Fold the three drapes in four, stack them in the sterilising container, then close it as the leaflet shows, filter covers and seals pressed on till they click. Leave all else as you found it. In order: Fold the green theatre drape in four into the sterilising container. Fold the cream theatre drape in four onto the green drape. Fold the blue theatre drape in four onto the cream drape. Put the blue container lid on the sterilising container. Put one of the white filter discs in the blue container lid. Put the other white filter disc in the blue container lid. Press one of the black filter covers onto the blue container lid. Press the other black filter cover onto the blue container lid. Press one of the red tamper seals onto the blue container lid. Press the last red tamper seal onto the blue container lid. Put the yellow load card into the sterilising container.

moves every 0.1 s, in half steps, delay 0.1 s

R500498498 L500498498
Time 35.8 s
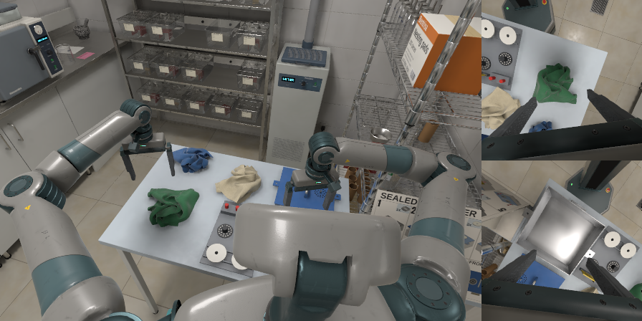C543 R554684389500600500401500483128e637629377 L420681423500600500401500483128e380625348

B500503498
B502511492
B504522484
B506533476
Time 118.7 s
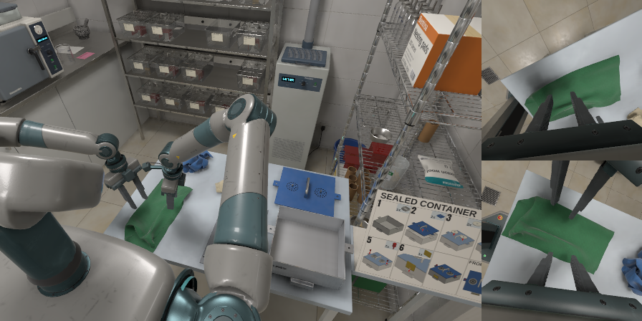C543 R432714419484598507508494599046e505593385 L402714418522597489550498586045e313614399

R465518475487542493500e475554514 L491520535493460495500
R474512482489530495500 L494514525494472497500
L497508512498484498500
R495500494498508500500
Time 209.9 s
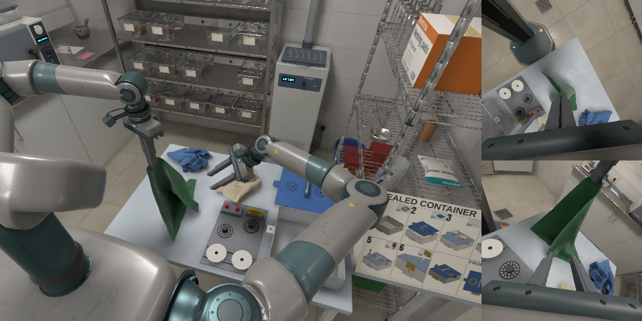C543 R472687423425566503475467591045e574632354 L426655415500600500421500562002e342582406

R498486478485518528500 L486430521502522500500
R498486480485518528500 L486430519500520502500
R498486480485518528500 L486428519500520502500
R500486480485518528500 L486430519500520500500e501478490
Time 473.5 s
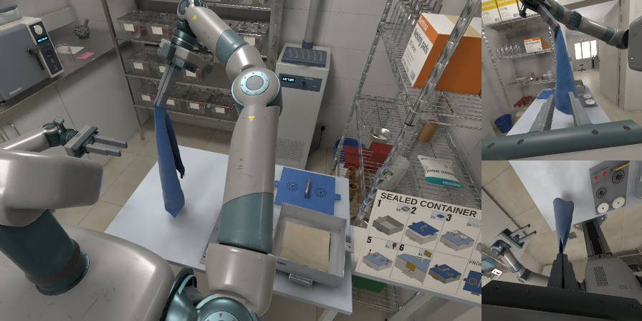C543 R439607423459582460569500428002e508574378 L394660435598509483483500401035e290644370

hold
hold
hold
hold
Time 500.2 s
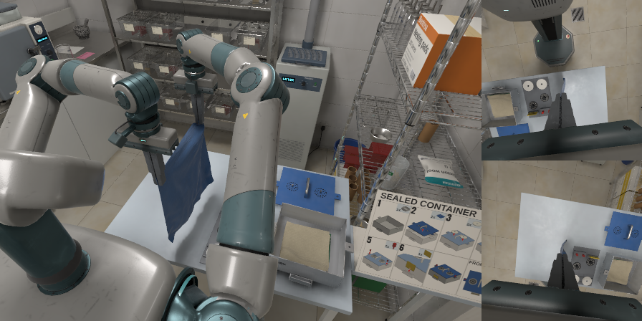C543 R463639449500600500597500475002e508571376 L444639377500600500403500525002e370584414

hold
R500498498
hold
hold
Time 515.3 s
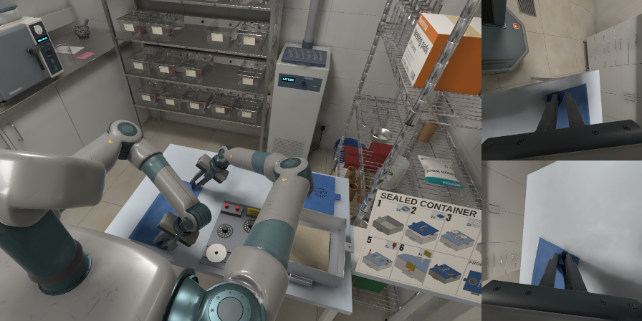C543 R449724453440579515576561480020e537637380 L427724381440579515424438519020e407634417

R533458487 L529454491e531454493
R531460491 L525458492502500500500
R519470492 L518468494
hold
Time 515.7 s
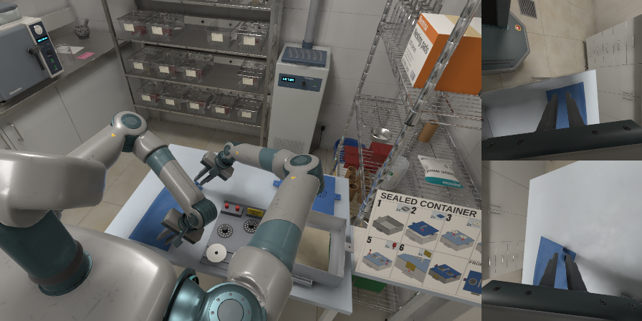C543 R454718451440579515576562480020e542632378 L432717380440579515424438519020e412626416

hold
hold
hold
R499492494506492495530 L490492503493510495530
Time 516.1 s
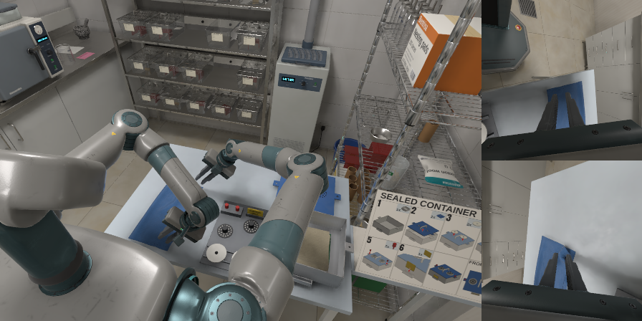C543 R456715451440579515576562480020e544631377 L433715380440579516424438519020e413624416

R499486490509484491500 L483486510485520489500
R499482486513476487500 L475480514480530484500
R496480484513474487500 L470478517478532482500
R494478484515474485500 L470476517478534482500
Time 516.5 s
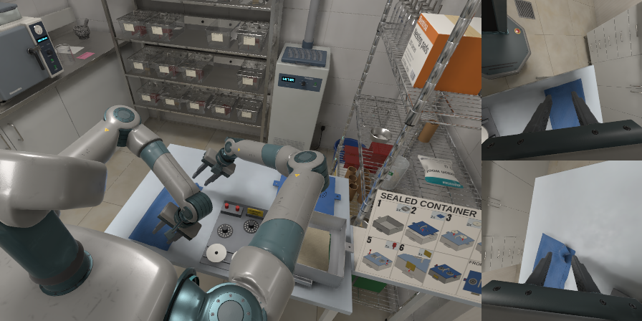C543 R456714450443581514580559490050e544629377 L431713382446583516423444532050e408622417

R496478484515474485500 L470476517478534482500
R498478484515474485500 L471476517478534482500
R500478484515474487500 L471476515478532482500
R498478484513474487500 L471476515478532482500
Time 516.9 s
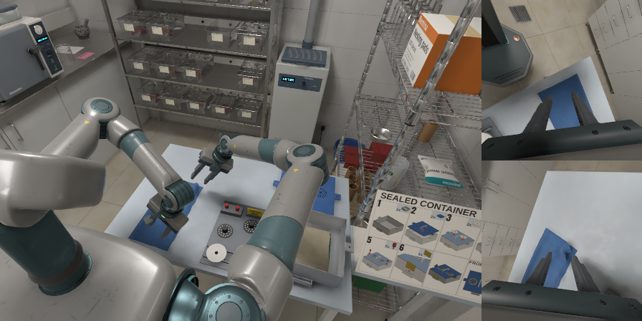C543 R456711448448584513585552507050e543624378 L426709385458590514426457552050e393617420

R499478486513474487500 L471476515478532482500
R498478484513474485500 L471476515478534482500
R498480484515472485500 L471476515478534482500
R496486480515470487500 L472484521482536482500
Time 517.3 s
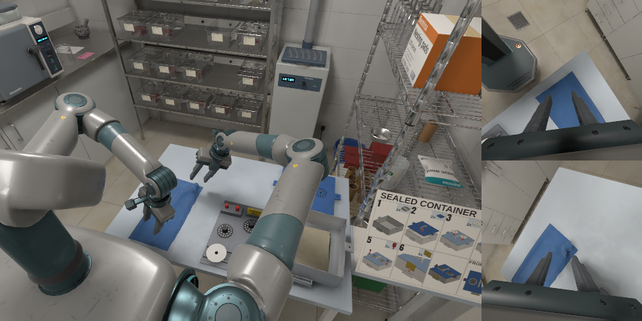C543 R456708446452587512587544522050e542620379 L421706387470595509433472569050e375614421

R492492475513468489500 L471492531486536479500
R489498471513468489500 L471500537490538479500
R487500469513468489500 L472504541492538479500
R487500467513468489500 L474504541494538478500
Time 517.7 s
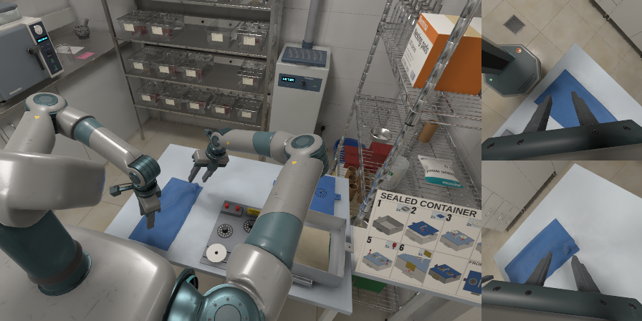C543 R454707442456589511584536540050e541617379 L417704392482598506447485583050e356613419

R487500467513466491500 L474504541494538478500e390504464
R489500467513466491500 L474504541494540477500e393502458
R489500469513466491500 L474502541494540477500e395504454
R489502469513466489500 L472504541492540479500
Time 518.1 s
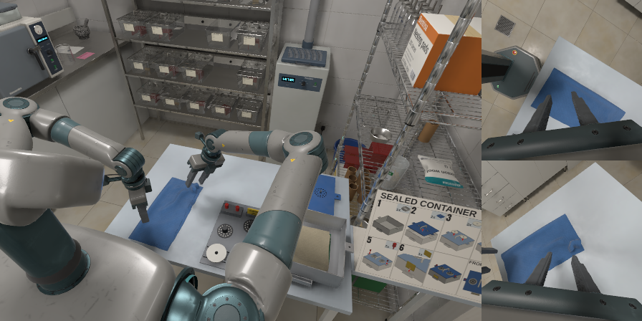C543 R452707437460591510577528558050e540614379 L412705399496600504464494593050e338613413

R489502469513466489500 L472502539492538479500
R489500467513466489500 L472502539492538479500
R489500467513466489500 L476504541494538477500
R484504457513464489500e484486506 L487508550496540478500
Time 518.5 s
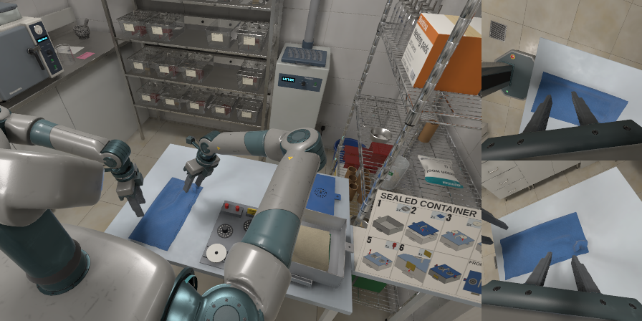C543 R450707434463593509568520571050e539613380 L408706405506600500482501598050e323615405

R479510448513462489500e479486508 L498514559500542480500
R474514438513458489500 L509518567502544480500
R474518434513458489500 L513520569504544480500
R471516432513456489500 L515522571504544480500
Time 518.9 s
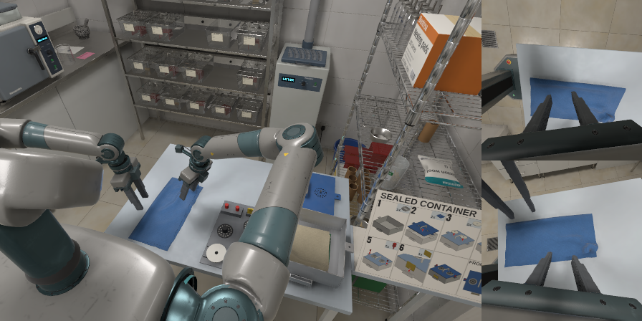C543 R447709425468594509550509586050e536610381 L407709415519598494508504600050e315618401

R472514434513458489500 L513518567504540480500
R479510452509470491500 L509514549505530485500
hold
R499502488502494498500
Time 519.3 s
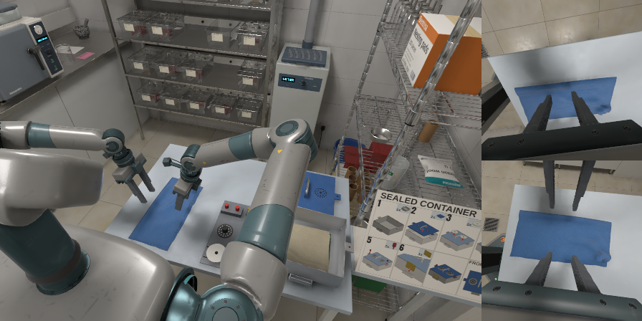C543 R442712416472595509531501595050e532608382 L409712425527596491529501596050e315621400

hold
hold
hold
hold
hold
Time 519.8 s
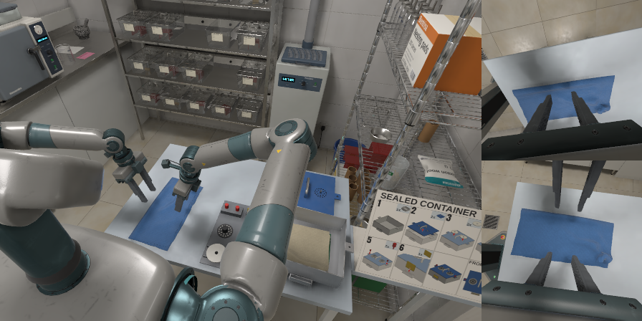C543 R442712416472596509530500595050e532608382 L409712426528596492530500595050e315622400

L504496498
hold
hold
R504516496 L508516497500502500500
R506534495500502500500 L512534497
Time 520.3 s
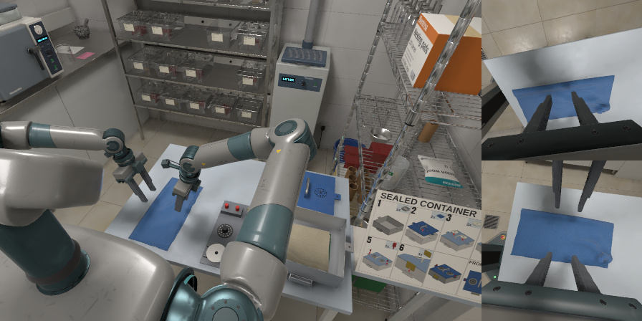C543 R442712416472596509530500595050e532608382 L409712426528596492530500595050e315622401

R508550495500504500500 L516550496498504500500e526522518
R508556497502506500500 L516556498e530524519
R508556495502506500500 L516556498500504500500
R508554495e492532505 L516554498
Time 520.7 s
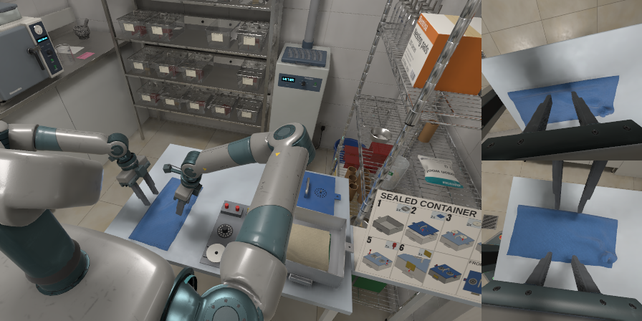C543 R443718415472596509531500595050e531612383 L411718426527596490532501595050e318625403

R506538495 L512538497
R504522496500502500500 L508520497500502498500
hold
L502500498
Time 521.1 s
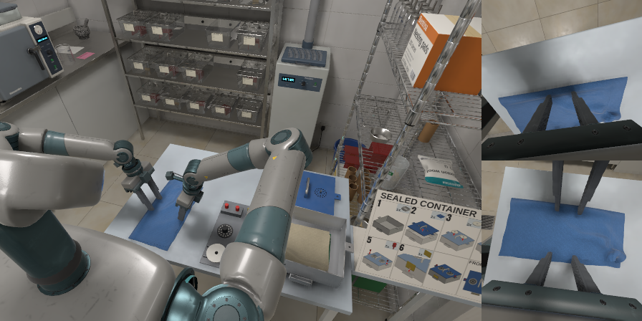C543 R444726415472596510533500594050e530616383 L413726426528596490533500594050e321628404

hold
hold
R502498498
hold
R504498498
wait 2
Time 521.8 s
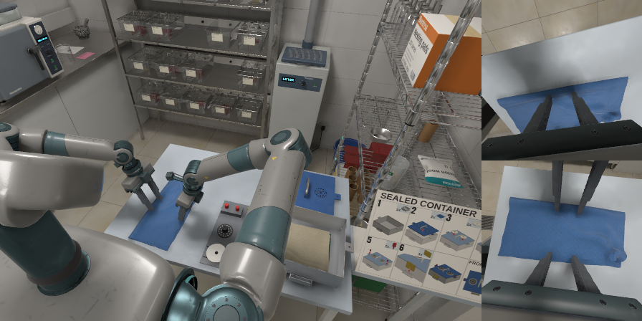C543 R444726415473596510533500594050e530616383 L413726426528595490534500594050e321629404

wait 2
L502500498
R500502498 L502502498
R500504498 L504504496
R500506498 L504504496
